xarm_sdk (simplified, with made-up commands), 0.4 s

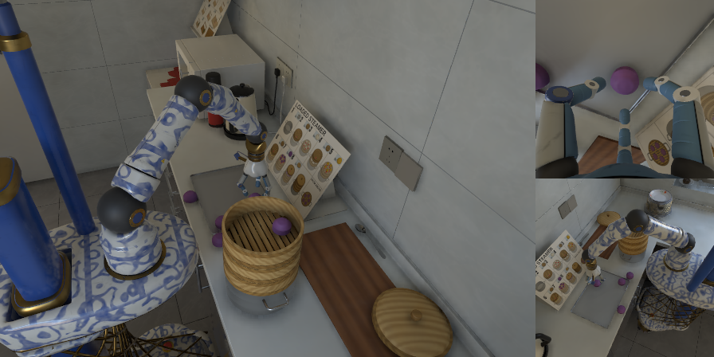R 504 265 62, 0 -1 -100, 100 0 0, 61, tips 0 -39 146, 33 19 147, -33 19 147. Base. Camera 121 -741 968, 31 72 -62, 93 -37 3
arm.set_servo_cartesian([504.2, 264.9, 62.0, -180.0, 0.6, 90.0])
arm.set_gripper_position(363)
arm.move_thumb(0.0, -38.6, 146.3)
arm.move_index(33.0, 19.3, 146.6)
arm.move_middle(-32.9, 19.0, 146.6)
base.move(0.0, 0.0, 0.0)

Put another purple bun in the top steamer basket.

arm.set_servo_cartesian([504.3, 265.0, 54.8, -180.2, 0.1, 90.0])
arm.set_gripper_position(362)
arm.move_thumb(0.0, -38.0, 146.2)
arm.move_index(32.6, 18.9, 146.5)
arm.move_middle(-33.1, 19.1, 146.6)
base.move(0.1, -0.1, 0.0)
